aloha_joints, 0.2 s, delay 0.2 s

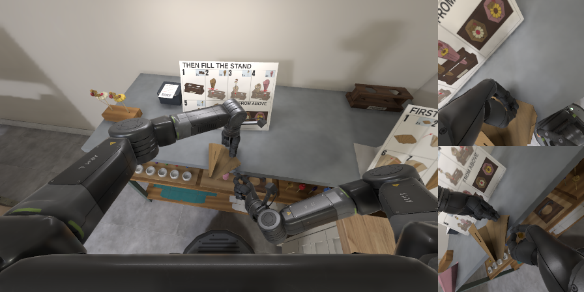R joints 51 39 -121 122 -33 -69 -146, 319 -35 27, 46 86 -23, 66 -50 -56, 0, tips 32 78 95, 29 110 121, 5 40 64, -10 37 59, -22 38 54. L joints 68 1 -87 62 66 -79 54, 451 -60 24, -54 8 -84, -83 12 54, 0, tips 14 -40 122, 23 -46 124, 6 -47 124, -10 -41 61, -22 -40 55. Torso joints 388. Base. Head 0 54. Camera 65 -1 620, 59 0 -81, 0 -100 0
[1.185, 0.013, -1.527, 1.080, 1.148, -1.384, 0.950, 0.00, 0.014, -0.040, 0.122, 0.023, -0.046, 0.124, 0.006, -0.047, 0.124, -0.010, -0.041, 0.061, -0.022, -0.040, 0.055, 0.896, 0.686, -2.107, 2.134, -0.579, -1.202, -2.546, 0.00, 0.032, 0.078, 0.095, 0.029, 0.110, 0.121, 0.005, 0.040, 0.064, -0.010, 0.037, 0.059, -0.022, 0.038, 0.054, 0.388, 0.000, 0.000, 0.000, -0.001, 0.944]

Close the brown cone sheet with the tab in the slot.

[1.205, 0.010, -1.541, 0.950, 1.205, -1.328, 0.698, 0.00, 0.015, -0.053, 0.117, 0.021, -0.041, 0.122, 0.005, -0.043, 0.121, -0.011, -0.043, 0.056, -0.022, -0.041, 0.052, 0.861, 0.609, -2.090, 2.061, -0.574, -1.213, -2.539, 0.00, 0.032, 0.078, 0.094, 0.029, 0.110, 0.121, 0.005, 0.040, 0.064, -0.010, 0.038, 0.059, -0.022, 0.038, 0.054, 0.388, 0.000, 0.000, 0.000, -0.001, 0.944]
